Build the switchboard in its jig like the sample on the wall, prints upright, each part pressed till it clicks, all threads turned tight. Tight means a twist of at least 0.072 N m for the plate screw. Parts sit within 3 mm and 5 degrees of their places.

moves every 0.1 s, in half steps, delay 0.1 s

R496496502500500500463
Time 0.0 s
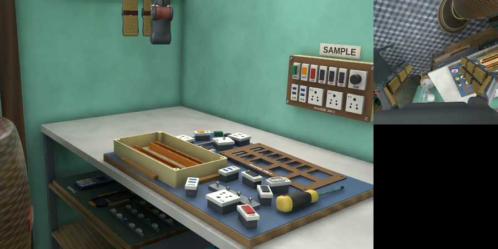C515 R488509376499600500477500597132e404398422

R503500511500502500500
R510506525500506500500
R526516552500514500500
R544526584500520500500
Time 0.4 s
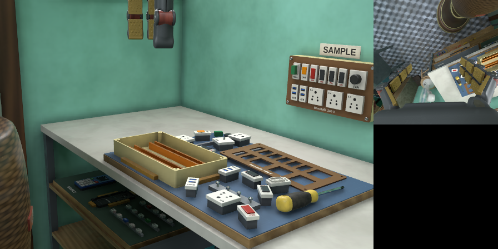C515 R490510379499600500480500598127e405398422

R558540610501526498500
R565550621503530499500
R567556627503532499500
R568556628503532499500
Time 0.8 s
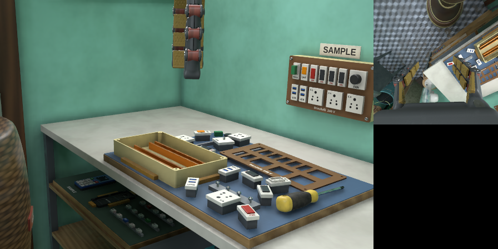C515 R504520403498600500501500600095e415401425

R568556628503532499500
R568556628503532499500
R568558628504532498500
R568558628504532498500
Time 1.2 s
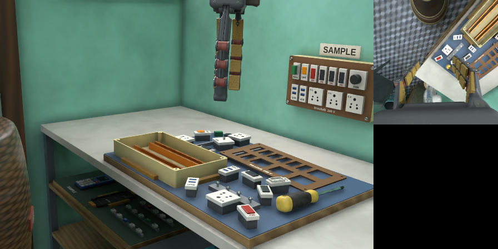C515 R518532429497600500524500597095e431407431

R567558627503532499500
R568556628503532499500
R569556626503532499500
R569556626504534498500
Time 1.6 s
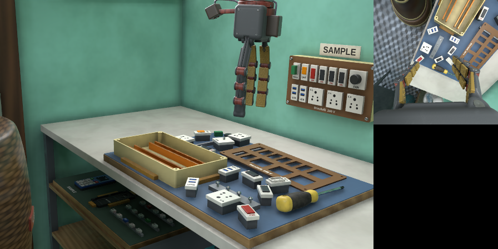C515 R533545455497600501545501589095e447417442

R569558626504534498500
R569558626503532499500
R570556625503532499500
R570556625503532499500
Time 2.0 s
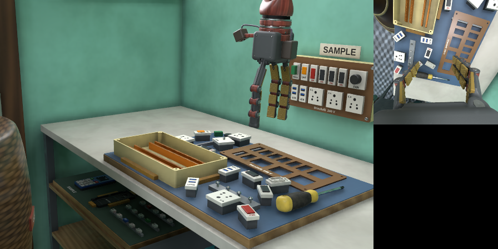C515 R545555477496600501562501578095e458427451

R566552620502530497500
R564546613502528497500
R551532591504524498500
R535520560503518499500
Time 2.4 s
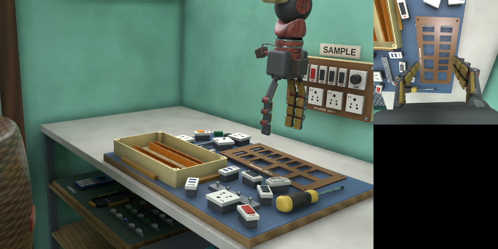C515 R560567503497600502578501562095e473450468

R518508528
R506498509
hold
hold
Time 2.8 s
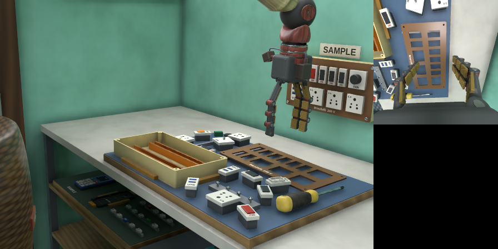C515 R562568508497600502581501559095e474453470

hold
hold
hold
R499494494
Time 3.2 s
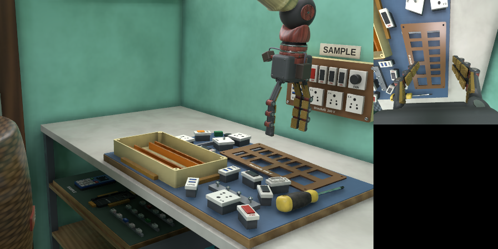C515 R562568508497600503581501559095e474453470

R497492493
hold
hold
hold
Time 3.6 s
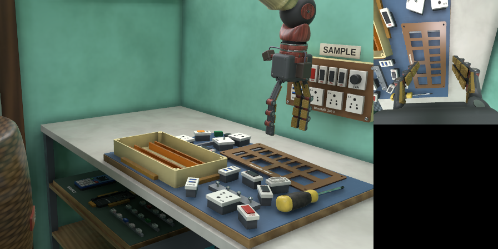C515 R562568507497600503581500559095e474453469

R499498497
R499506497e508526503
R498522496e510540504
R497538498e510552504
R497540498e510554504
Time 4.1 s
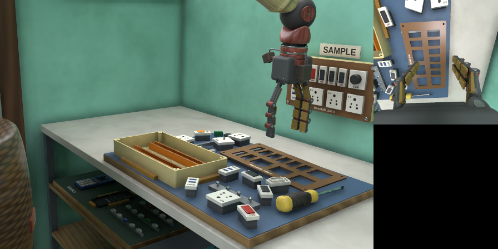C515 R562570507498600503581500559095e474455469

R498530499e508550503
R498514496e506538502
hold
hold
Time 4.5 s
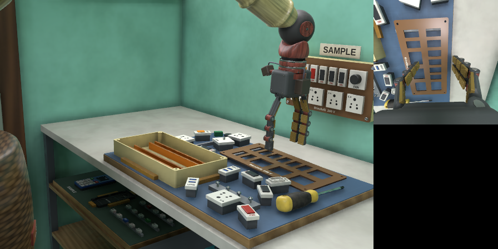C515 R562577507497600503580501559095e474462469

hold
R498498499
R498498499
R497502498500502500500
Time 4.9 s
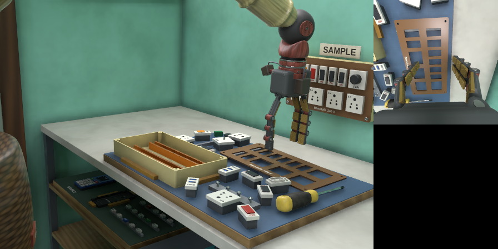C515 R562577507497600503581500559095e475462469

R494514498
R493526500502502501500
R494530498
R497528498
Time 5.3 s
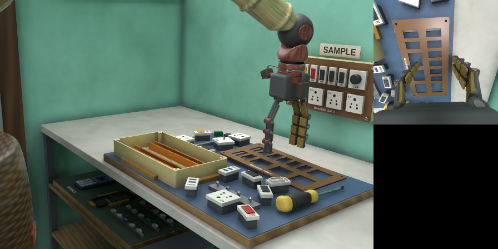C515 R561580507497600503581501558095e475463470

R499520497
R498514499
R498506499
R497502498
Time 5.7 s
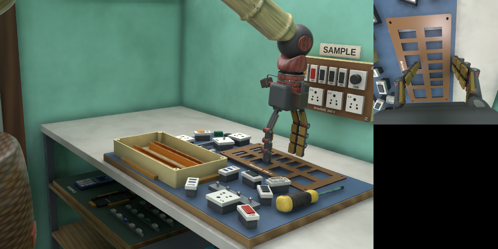C515 R562585507497600503581501558095e476466470

hold
hold
hold
R499496497500500500481
hold
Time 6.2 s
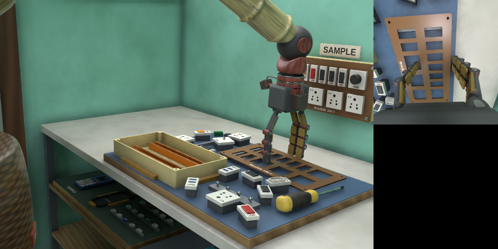C515 R561586507497600503581501558095e476466470

hold
R497496498
hold
hold
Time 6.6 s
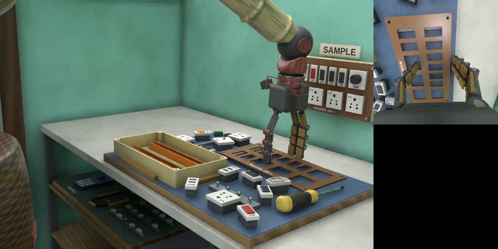C515 R561586507497600503581501558091e476467470

hold
hold
hold
hold
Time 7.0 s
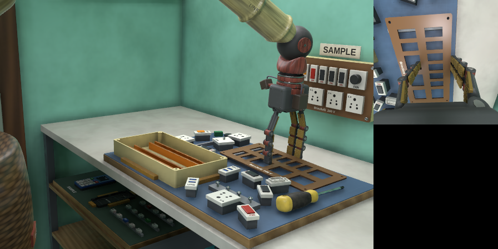C515 R561586507497600503581501558085e476467470

hold
hold
R498474496
R498448496
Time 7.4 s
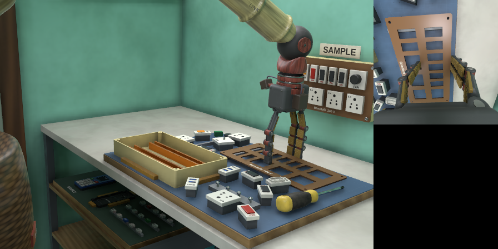C515 R561586507497600503581501558085e476467470

R498424499
R491424499
R473448502
R446478504
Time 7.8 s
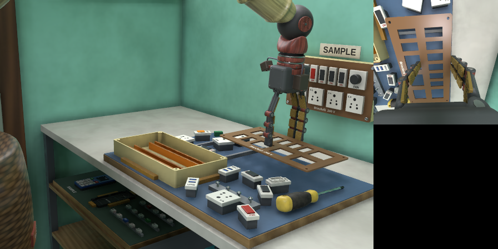C515 R560572508497600503581500558085e472458469

R412496508498500499500
R385496513
R366494515497500498500
R358494515
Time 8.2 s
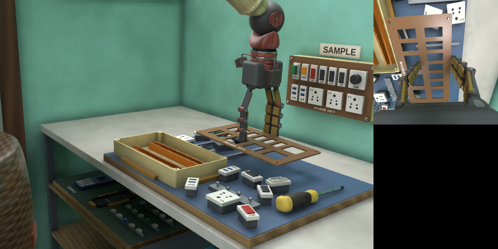C515 R542572510499600503581499558085e463448469

R358496515
R361498514499500502500
R368498514497500501500
R381496513
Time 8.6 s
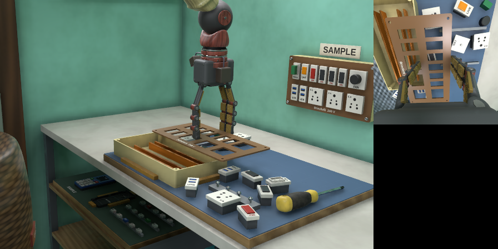C515 R511572514501600501581499558085e443432471

R412496508
R445496505
R476498501
R491498499
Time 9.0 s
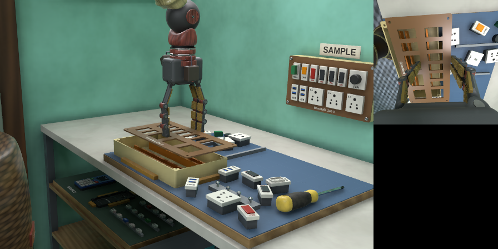C515 R497572515500600500581500558085e436429471

hold
R499494497
hold
hold
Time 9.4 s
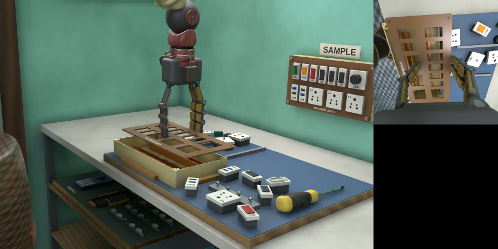C515 R498572516500600500581500558085e436429471

R489500488
R479504480498500499500
R472508473
R474506477
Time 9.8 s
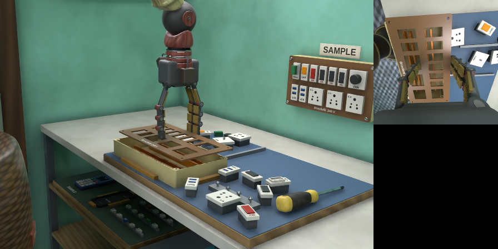C515 R494574513500600500581500558085e435428470

R484508485
R494508494499500502500
R499508497
R499508497
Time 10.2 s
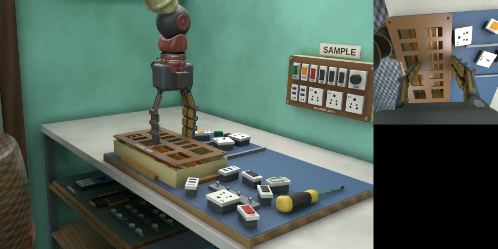C515 R492576511500600499581501558085e435428469

R498504496
R498502496
hold
R498498499
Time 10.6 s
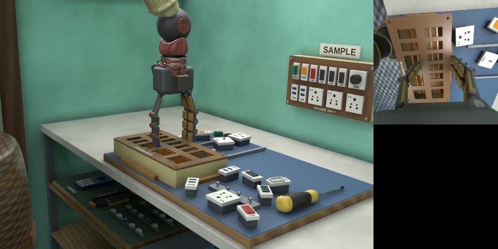C515 R493577511499600500581501558085e436429470

hold
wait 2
R498496496501500498510
R498496496501500498507
hold
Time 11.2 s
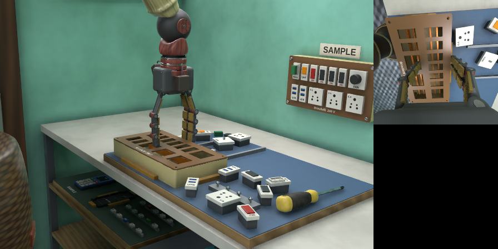C515 R492577511500600500581500558085e436429470

hold
hold
hold
R498488499
R498472499
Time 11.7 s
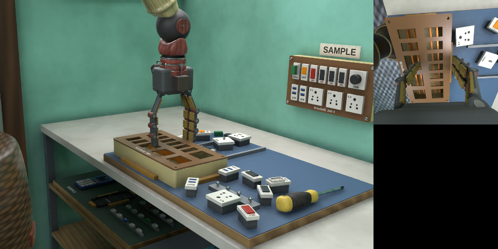C515 R492577511500600500581500558092e435429470

R500466496500498500500
R501476491500496500500
R512490474500482500460
R526496450500460500460
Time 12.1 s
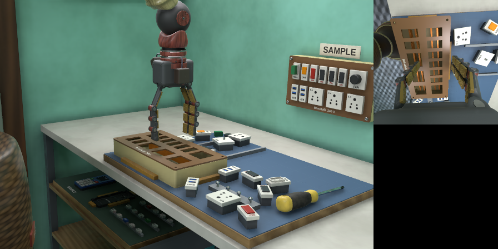C515 R493573510500600500580500559092e433427468

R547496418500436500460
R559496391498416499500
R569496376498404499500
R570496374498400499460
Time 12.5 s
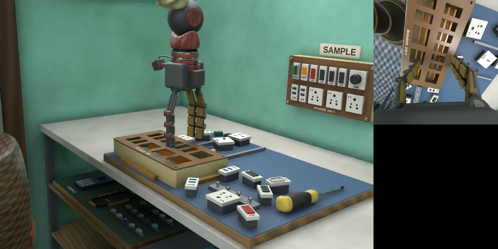C515 R501573496500600501551500586090e437426461

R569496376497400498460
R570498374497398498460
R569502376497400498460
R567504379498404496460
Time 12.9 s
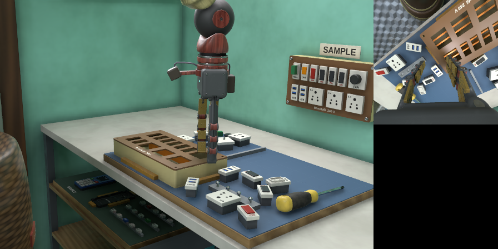C515 R517573468499600501474499597053e446429447

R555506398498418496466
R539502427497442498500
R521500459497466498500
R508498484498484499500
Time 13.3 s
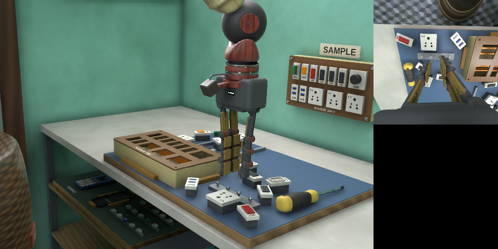C515 R527574450500600501431499572017e451431440

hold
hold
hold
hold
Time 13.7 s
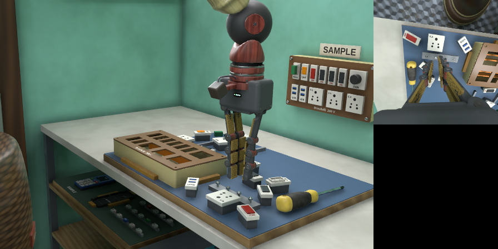C515 R528574449500600500428500569015e452432440

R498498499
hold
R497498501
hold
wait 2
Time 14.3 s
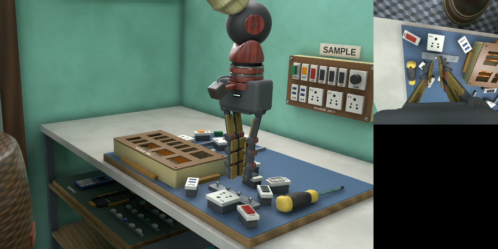C515 R528574449500600500428500569015e452432440

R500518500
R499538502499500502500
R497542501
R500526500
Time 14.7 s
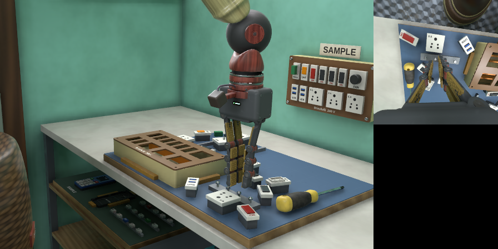C515 R528580449499600500428500569015e454434441

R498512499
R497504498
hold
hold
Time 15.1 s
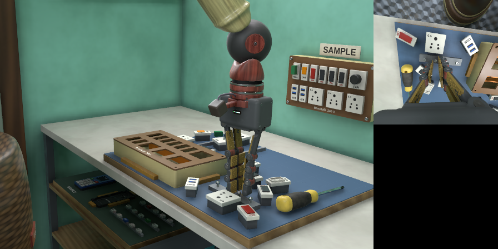C515 R528583449499600500428500569015e456436441

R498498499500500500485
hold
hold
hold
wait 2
